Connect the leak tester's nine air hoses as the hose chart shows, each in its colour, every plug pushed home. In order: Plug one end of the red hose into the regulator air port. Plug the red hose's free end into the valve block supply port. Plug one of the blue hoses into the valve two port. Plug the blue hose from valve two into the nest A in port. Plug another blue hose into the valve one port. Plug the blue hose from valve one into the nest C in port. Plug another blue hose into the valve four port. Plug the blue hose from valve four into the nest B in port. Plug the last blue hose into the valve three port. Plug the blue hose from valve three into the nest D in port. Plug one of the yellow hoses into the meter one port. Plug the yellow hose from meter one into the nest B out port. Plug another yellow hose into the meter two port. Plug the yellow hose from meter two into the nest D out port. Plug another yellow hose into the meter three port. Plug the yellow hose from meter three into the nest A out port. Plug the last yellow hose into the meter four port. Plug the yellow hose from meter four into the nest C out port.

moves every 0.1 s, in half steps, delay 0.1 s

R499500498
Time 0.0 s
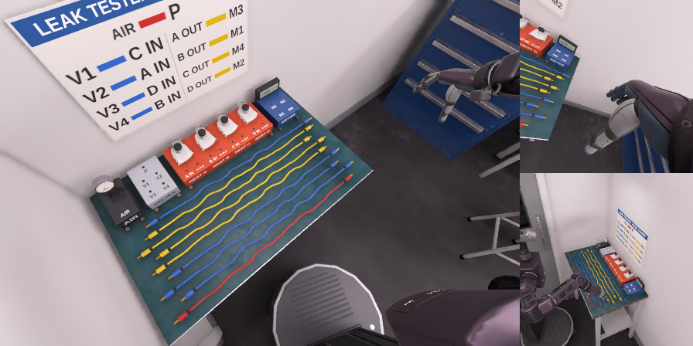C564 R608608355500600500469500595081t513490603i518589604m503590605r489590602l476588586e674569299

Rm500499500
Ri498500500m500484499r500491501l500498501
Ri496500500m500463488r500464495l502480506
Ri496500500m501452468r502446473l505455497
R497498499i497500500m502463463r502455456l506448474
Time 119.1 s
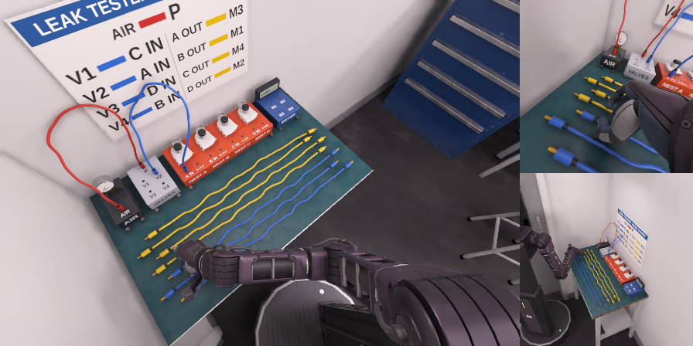C564 R453674265466590472436500577010t514523590i515555591m505537562r492534555l483533550e550642262

R484546483
R494528492
R499510498
R499504498
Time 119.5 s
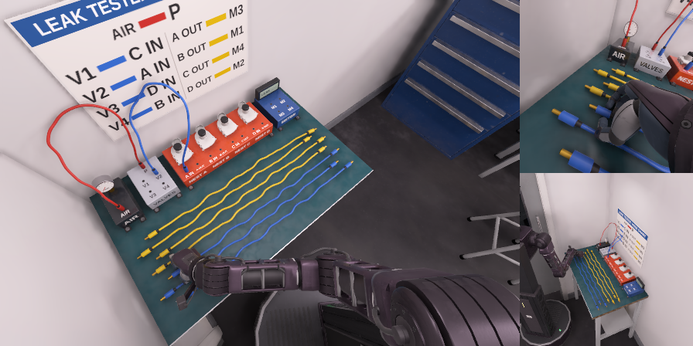C564 R450681262466590472436500577010t514523590i515556591m505537562r492534555l483533550e548643259

Rt500500501
Rt500505501i500495501
Rt500505500
Ri500495500
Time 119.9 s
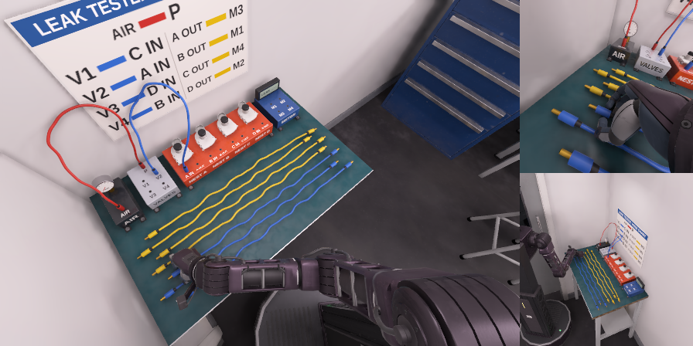C564 R450681262466590472436500577010t514523591i515555592m505537562r492534555l483533550e547643259

Rt500500499i501494499
Ri501494499
Ri501495500
hold
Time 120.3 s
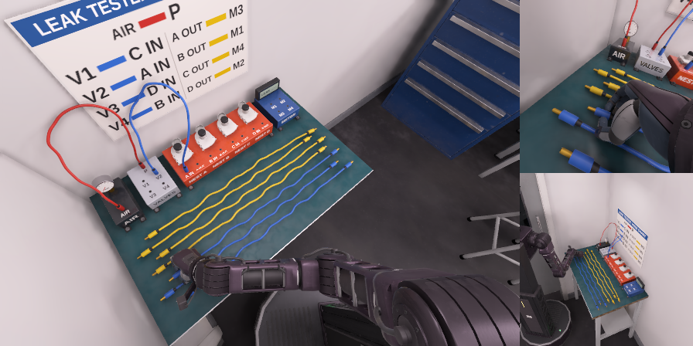C564 R450681262466590472436501577006t514524591i515548592m505537562r492534555l483533550e547643259

Rt501510497i501493496m500500499l500500499
Rt502518491i503485489m500500497r500500498l500500498
Rt503525486i505481483
Ri505481485m500500497r500500497l500500498
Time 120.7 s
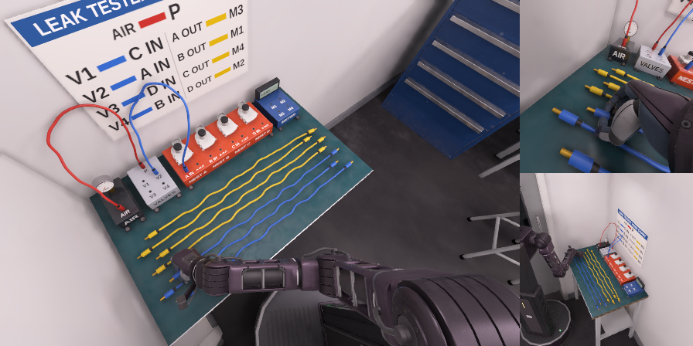C564 R450681262466590472436501577003t515525590i516545591m506537560r492534554l482533549e547643259

Rm500500497l500500498
Rr499500498
Rt503524486i505480484m500500497r499500498l500500498
Rr500500498
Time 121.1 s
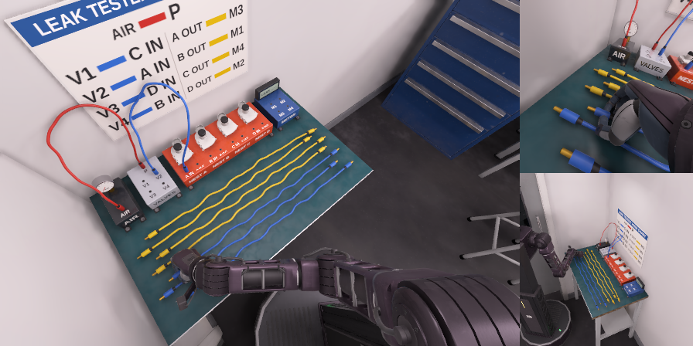C564 R450681262466590472436500577002t515526590i516546592m506537557r492534552l482533547e547643259

hold
Rt503524485i505479483m500500498r500501498l500501498
Rm500500498l502498501
hold
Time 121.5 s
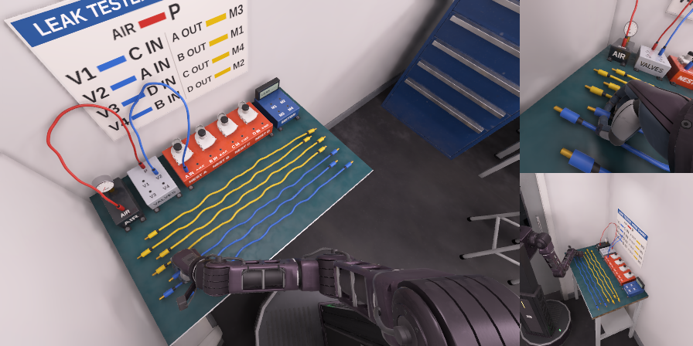C564 R450681262466590472436500577002t515527590i516546592m506537555r492534549l482534545e547643259

Rr500500499
hold
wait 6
R498476501502500499500
R497450503502496499500e494494525
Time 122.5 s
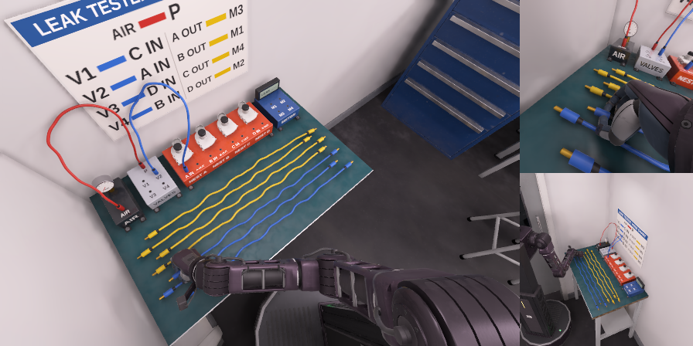C564 R450680262466590472437500577002t515527591i516546592m506537554r492534549l483531546e547643260

R491436513505484498500
R485440525508472494500
R481448531512468492500
R481458531512466492500
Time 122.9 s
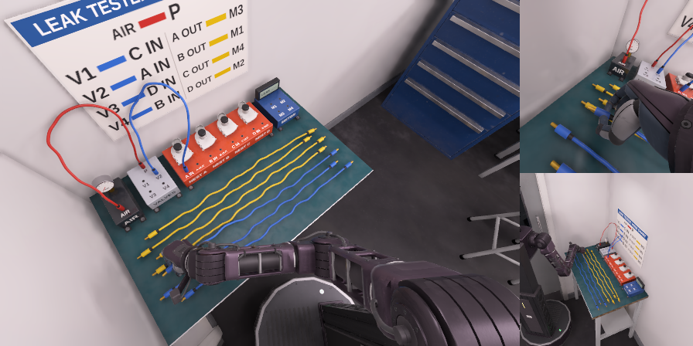C564 R447669266473592472427499568002t515527591i516546592m506537554r492534549l483531546e545640268

R481464531512464492500
R481468531512466492500
R480470533515468493500
R478472534517468494500
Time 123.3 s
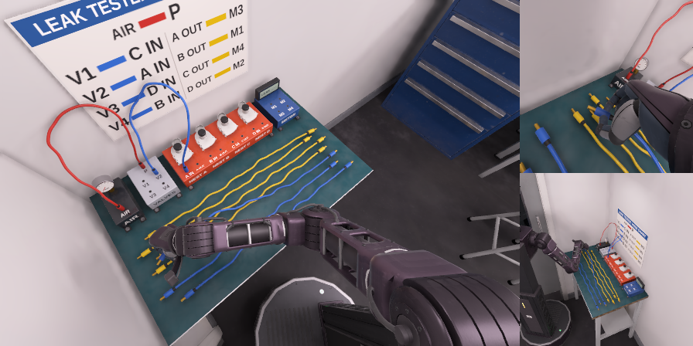C564 R443661274486596477411498545002t515527591i516546592m506537554r492534549l483531546e537630285

R477478537520470495500
R476480539521470497500
R476482539523472498500
R475484538523474498500
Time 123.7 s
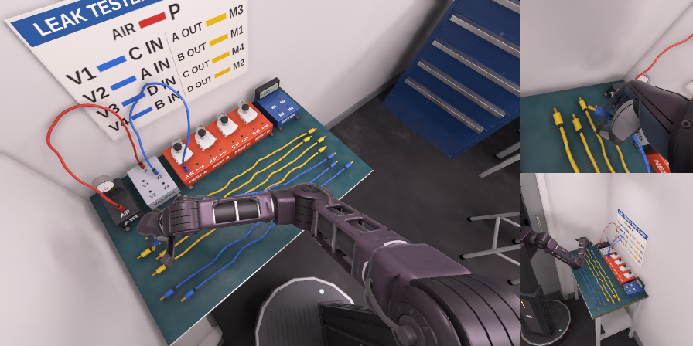C564 R438657283492599489403495524002t515527591i516546592m506537554r492534549l483531546e531622293

R476486539526474499500
R476488539527474501500
R478490539527476501500
R476490539527476501500
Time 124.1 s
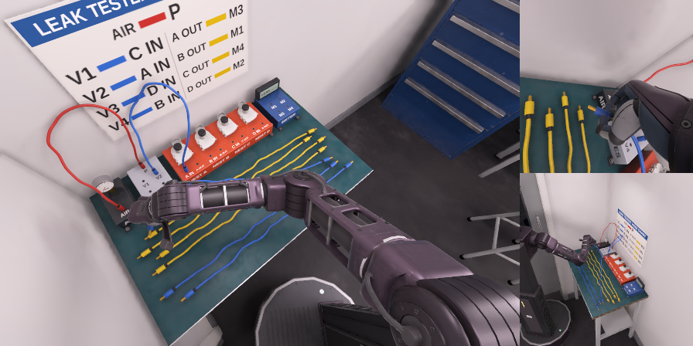C564 R433655292493600507400493504002t515527591i516546592m506537554r492534549l483531546e526616297

R476492539529476502500
R477494541529478502500
R477494541529478502500
R477496541529478502500
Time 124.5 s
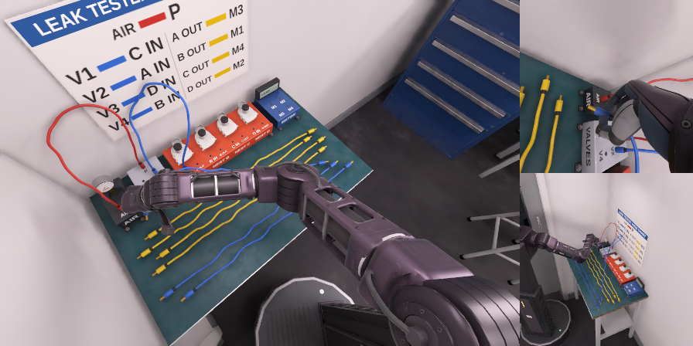C564 R428653302490596526401493486002t515527591i516546592m506537554r492534549l483531546e522611299

R478496539530478504500
R478498539530480504500
R478500539531482506500
R478502539531482506500
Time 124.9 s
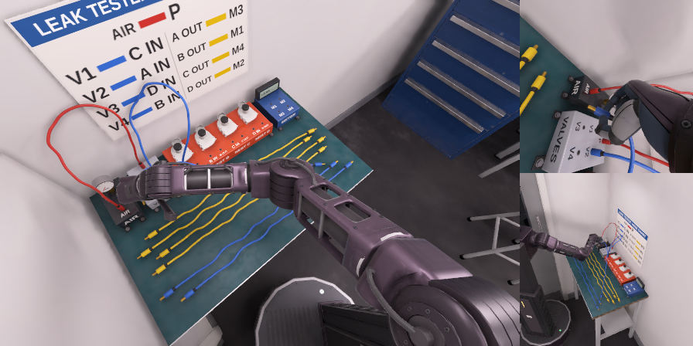C564 R423653310483589543404496471002t515527591i516546592m506537554r492534549l483531546e519609299

R480506538534484507500
R482508537535488508500
R484514536534490511500
R485518533534494513500
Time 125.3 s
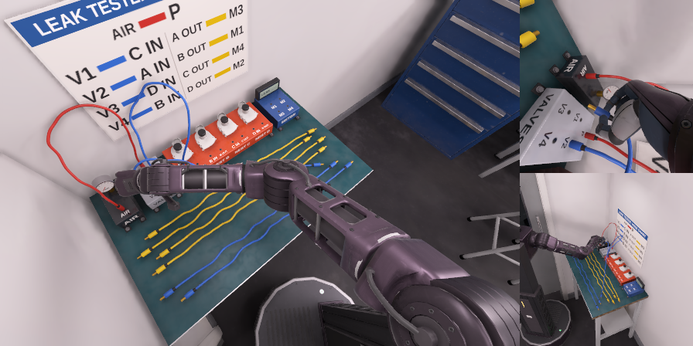C564 R418655321472573562408499460001t515527590i516546592m506537554r492534549l483531546e516609297

R486520531534498513500
R488520527533500514500
R490518522526500513500
R493516514519500509500
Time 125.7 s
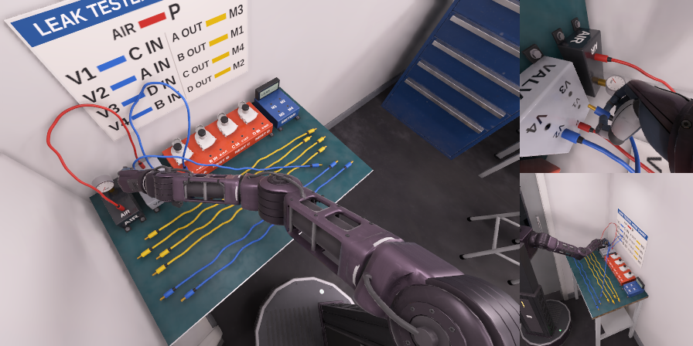C564 R415658327466556575409500459001t515527590i516546592m506537554r492534549l483531546e514613292

R496508506511500506500
hold
R504498498
hold
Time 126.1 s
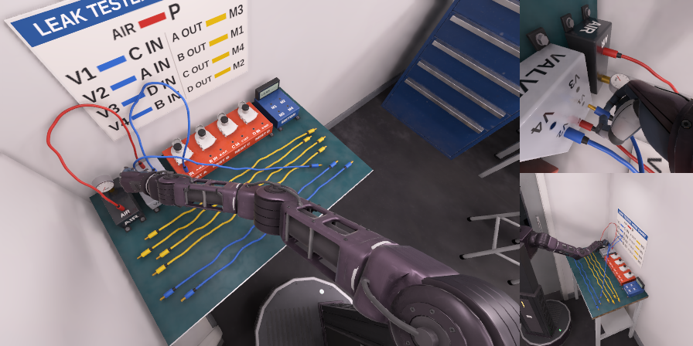C564 R414660328464550579409500459001t516527590i516546592m506537554r492534549l483531546e512616288

R502498499
hold
R501498497502500499500
hold
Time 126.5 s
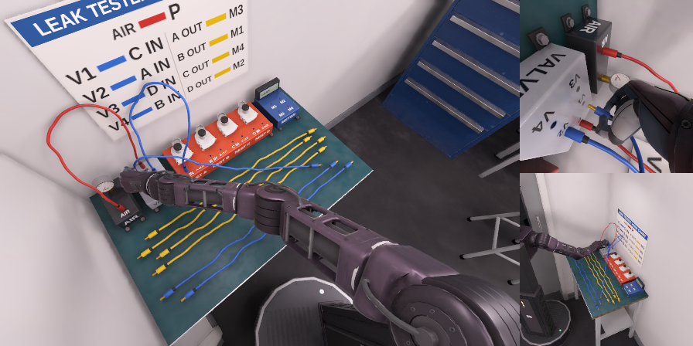C564 R414660329464550579409500459001t516527590i516546592m506537554r492534549l483531546e512616288

hold
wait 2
R504498498
hold
hold
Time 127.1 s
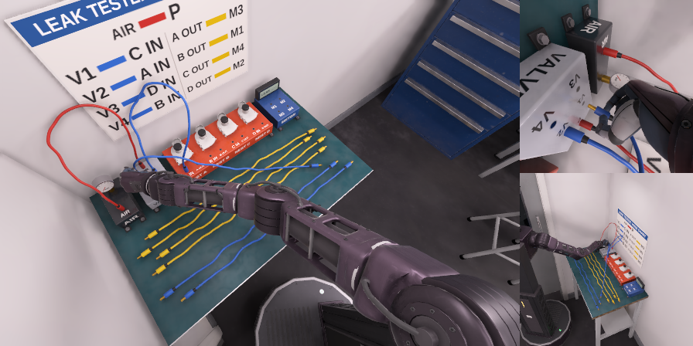C564 R414660329464550579409500459001t516528590i516546592m506537554r492534549l483531546e512617288

hold
hold
hold
hold
hold
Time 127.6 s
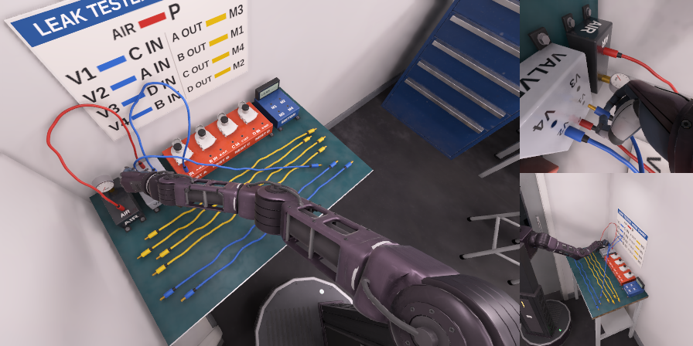C564 R414660329464550579409500459001t516528590i516546592m506537554r492534549l483531546e512617288

hold
hold
hold
hold
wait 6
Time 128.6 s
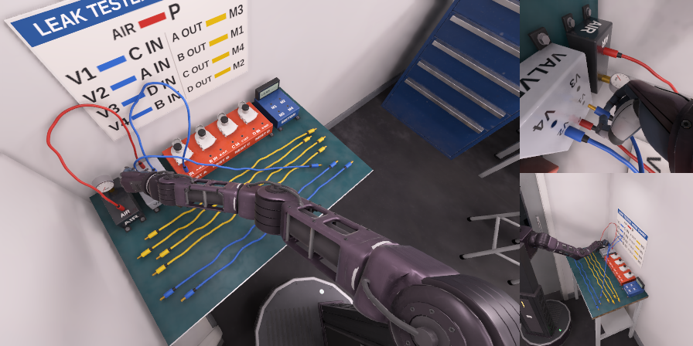C564 R414660329464550579409500459001t516528590i516546592m506537554r492534549l483531546e512617288

hold
hold
hold
hold
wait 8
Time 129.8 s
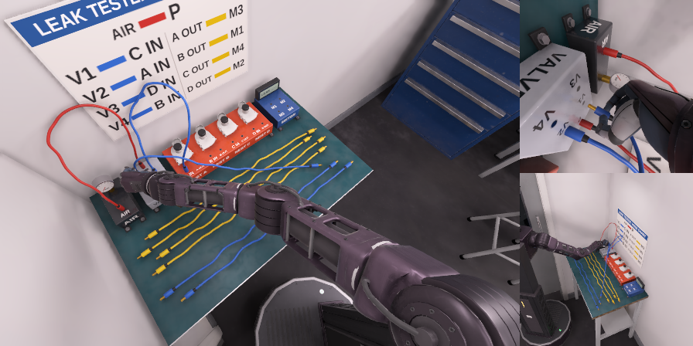C564 R414660329464550579409500459001t516528590i516546592m506537554r492534549l483531546e512617288

R500500496508500503500
R501502493515500504500
R503506492518500505500
R501504493519500507500
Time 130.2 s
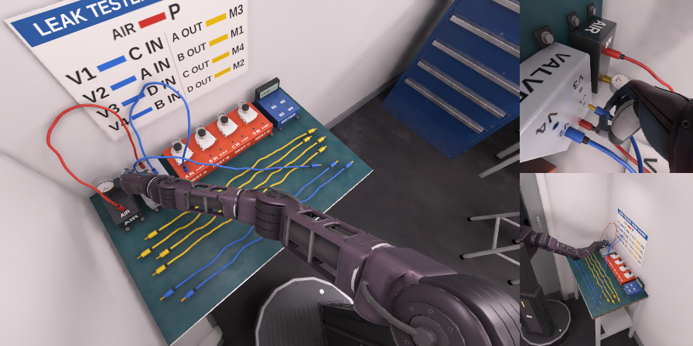C564 R414660328463542583409501459001t516528590i516546592m506537554r492534549l483531546e513620284

R502504495
R503504497
R502508499502500499500
R502512499
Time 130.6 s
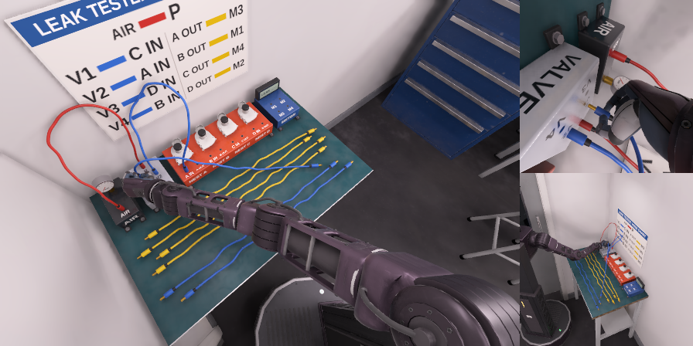C564 R414661328462537585409502459001t516528590i516546592m506537554r492534549l483531546e512623280

R501508497
R501504497
hold
hold
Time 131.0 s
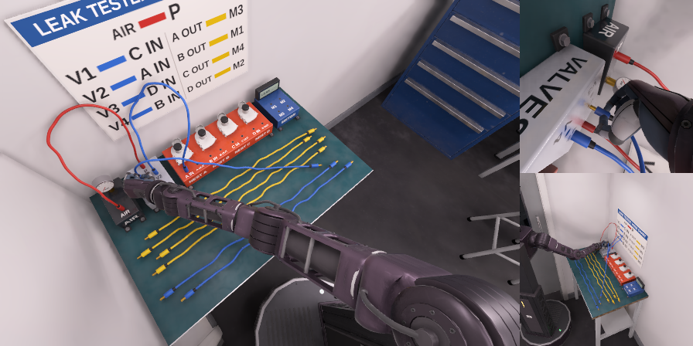C564 R414663328462537585409502459001t515528590i516546592m506537554r492534549l483531546e511623279

R501504497493500499500
R503506497486500498500
R504510498478500501500
R504514500477500506500
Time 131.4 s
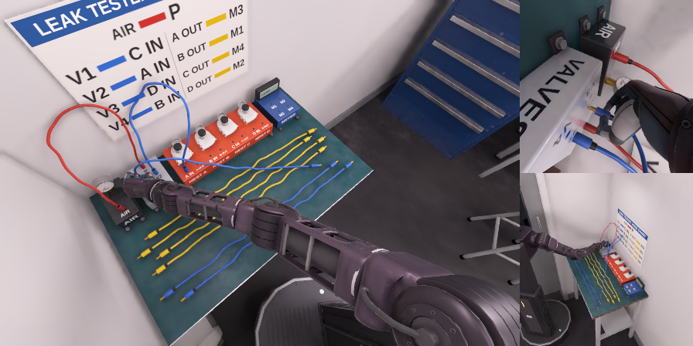C564 R414663327462543582409500459001t514528590i515546592m506537554r492534549l483531546e511621281

R504514500484500509500
R504514498492500510500
R504518498501500511500
R504522498508502512500
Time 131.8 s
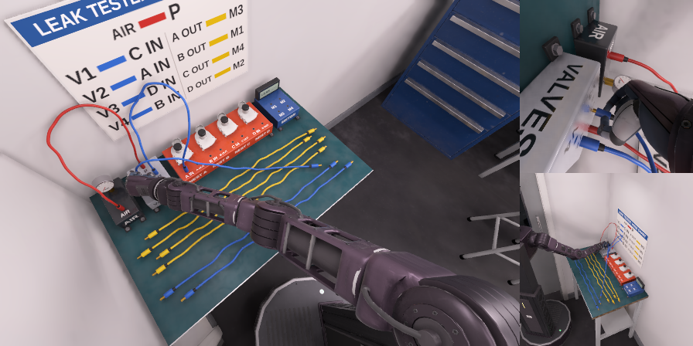C564 R414665328459547578410488459001t513528590i515546593m506537554r492534549l483531546e511621281

R503524497507502506500
R503524497
hold
hold
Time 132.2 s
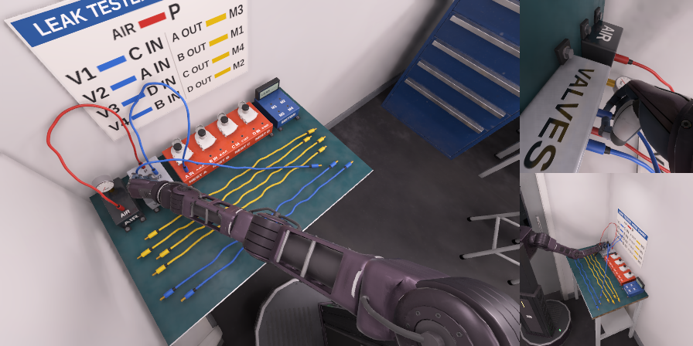C564 R414666327457542580410486459001t511528590i516546592m506537554r492534549l483531546e508623275

hold
R504508500t505518490i504483488l500500501
R504504500t502506497i501493496l500500501
R510500489504502489500t500499500i500501500l501500500
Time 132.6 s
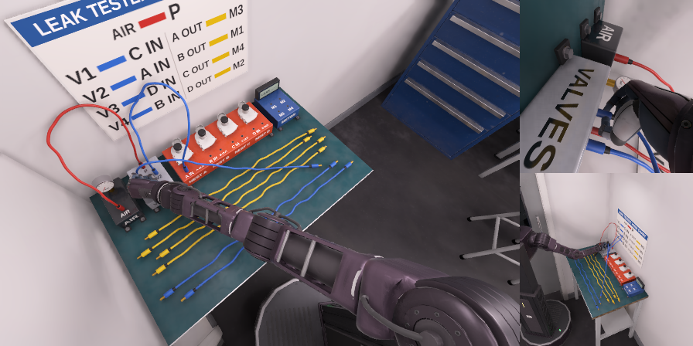C564 R414666327457543580410486459001t511528590i515547592m506537554r492534549l483531547e509623276

R518494472505502482500t500497500i500503500l500500499
R532480446502506481500t500494500i500504499
R546460428500514487500t501494500i499508499m500500504r500500502l500500501
R564452429497522493500t502497500m500500505r500501504e569534497
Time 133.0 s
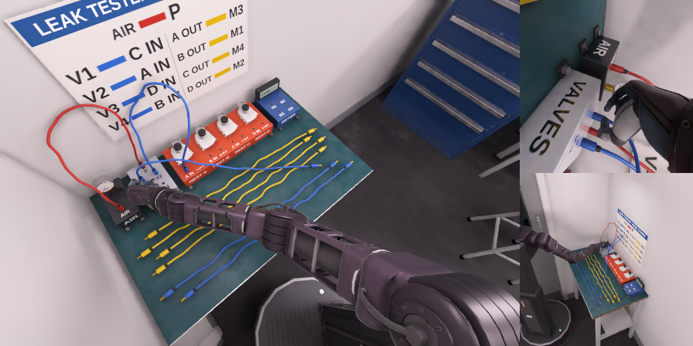C564 R419664320465545582407497462007t511524590i515550592m506537554r492534548l483531546e517627279

R576450445496528500500t502500500i499504499m500499506r500500505l500501503
R590456472495532502500i500501500m500500505r500499503
R600464494493534503500t501501500r500499503
R604470507493534503500m500501502
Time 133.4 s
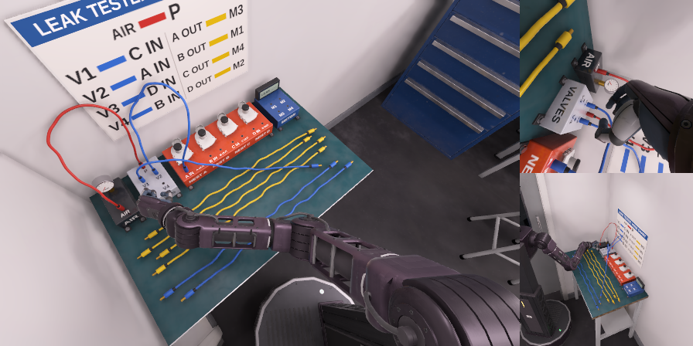C564 R439654311484550585401496484010t514523590i514556592m506536561r492534553l482532549e536635276

R605474514495534504500l500501501
R606478520495536504500r500500501
R606482524495536502500m500500501
R603488528495538502500
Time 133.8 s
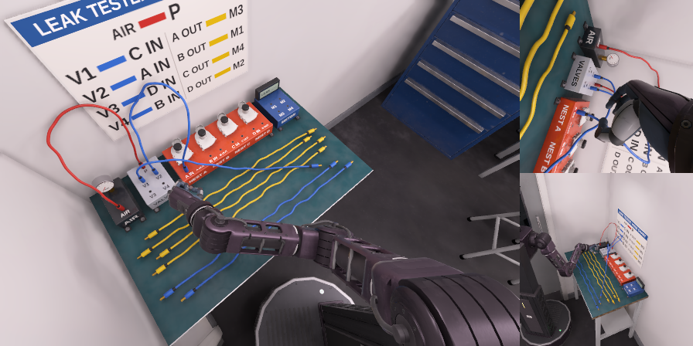C564 R459649314501553585400493506010t514523590i515556592m506537562r492533555l482533550e546638273

R599492529495540502500
R596496531493540503500e532516455
R591500531493538503500e524514452
R590502534493538503500
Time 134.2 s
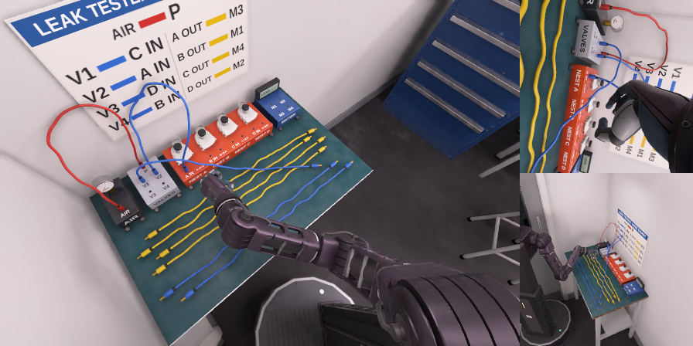C564 R483648321524559577407491536010t514523590i515556592m506537562r492533555l482533550e557641265

R588504534495540502500
R586508535495540502500
R584510534493538503500
R580510536493538503500
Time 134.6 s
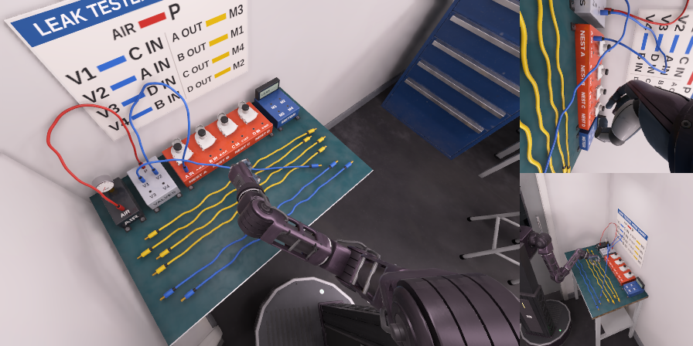C564 R500650328540563567419491557010t514523590i515556592m506537562r492533555l482533550e560642261

R580510536493538503500e492506477
R580514536493538503500e476510467
R578516535493538503500e460512461
R580518536493538503500e455510470
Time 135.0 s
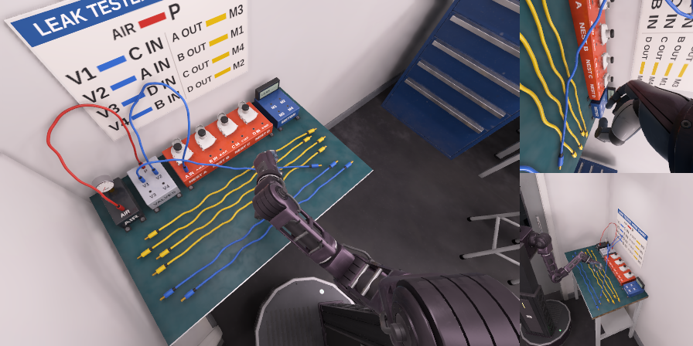C564 R517652335554568550438493578010t514523590i515556592m506537562r492533555l482533550e560643257

R580522536493538503500e453506480
R582526535495538502500e463502497
R581532533495538502500e462498504
R580544531495536502500e473498512
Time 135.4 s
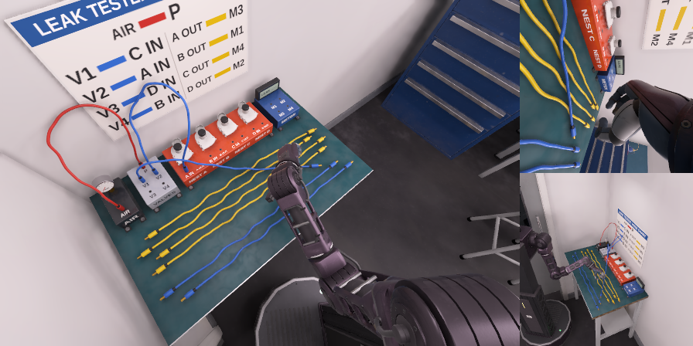C564 R537659343564572527465496593010t514523590i515556592m506537562r492533555l482533550e550644253

R575556529493532503500e488496521
R561554523495526502500
R542542516496518502500
R523524507498510501500
